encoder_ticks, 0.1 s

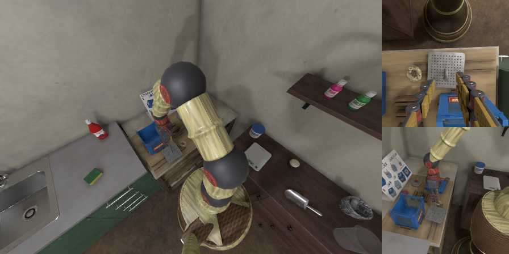R joints 5 5 37 104 -1 38 -3, 470 -42 238, -9 0 -100, 2 100 0, 40. Torso joints 368. Base. Camera 32 142 1030, 44 -39 -81, -67 -75 0
2108,2107,2472,3236,2040,2484,2011,40,368,0,0,2048

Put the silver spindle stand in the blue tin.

2110,2106,2489,3245,2045,2435,2004,30,368,0,0,2048
